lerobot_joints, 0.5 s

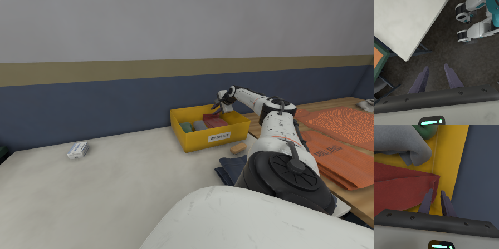R joints 99 100 -100 43 102 -42 -107, 296 -947 94, 51 -52 -68, 47 -49 73, 26. L joints 97 72 -59 118 108 -112 -39, 365 315 222, 15 -10 -98, -99 -1 -15, 51. Torso joints 286. Base. Head -66 29. Camera 107 -83 462, 36 -80 -48, -91 -41 0
{"right_j1.pos": 98.9, "right_j2.pos": 100.0, "right_j3.pos": -100.1, "right_j4.pos": 43.0, "right_j5.pos": 102.2, "right_j6.pos": -42.2, "right_j7.pos": -106.7, "right_grip.pos": 21, "left_j1.pos": 96.5, "left_j2.pos": 72.1, "left_j3.pos": -58.6, "left_j4.pos": 118.3, "left_j5.pos": 108.4, "left_j6.pos": -111.5, "left_j7.pos": -38.7, "left_grip.pos": 40, "t1.pos": 285.9, "forward.pos": 0.0, "left.pos": 0.0, "turn_left.pos": 0.0, "pan.pos": -65.9, "tilt.pos": 28.6}

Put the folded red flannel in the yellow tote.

{"right_j1.pos": 95.8, "right_j2.pos": 100.6, "right_j3.pos": -80.8, "right_j4.pos": 46.6, "right_j5.pos": 85.1, "right_j6.pos": -63.3, "right_j7.pos": -100.3, "right_grip.pos": 23, "left_j1.pos": 96.5, "left_j2.pos": 72.2, "left_j3.pos": -58.6, "left_j4.pos": 118.3, "left_j5.pos": 108.4, "left_j6.pos": -111.5, "left_j7.pos": -38.7, "left_grip.pos": 40, "t1.pos": 285.9, "forward.pos": 0.0, "left.pos": 0.0, "turn_left.pos": 0.0, "pan.pos": -65.9, "tilt.pos": 28.6}
